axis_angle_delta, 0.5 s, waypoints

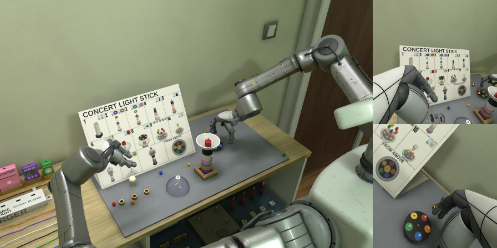R 696 -162 62, 0 0 -100, 99 10 0, 76, tips 11 5 134, 26 97 135, 7 97 136, -11 44 71. L 609 322 246, -11 -69 -71, -99 16 0, 13, tips 15 -30 134, 16 -71 135, 7 -47 80, -11 -43 71. Base. Camera -137 686 986, 64 -50 -59, -60 -80 3

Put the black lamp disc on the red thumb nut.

right position: 1.2 2.6 -2.5; rotation: -0.73 0.65 -0.19 0.1; gripper: 7.6; thumb: 0.0 0.0 0.0; middle: 0.0 0.0 0.0; ring: 0.0 0.0 0.0
left position: 0.0 0.1 0.0; gripper: 1.3; thumb: 0.0 0.0 0.0; index: 0.0 0.1 0.0; middle: 0.0 0.0 0.0; ring: 0.0 0.0 0.0
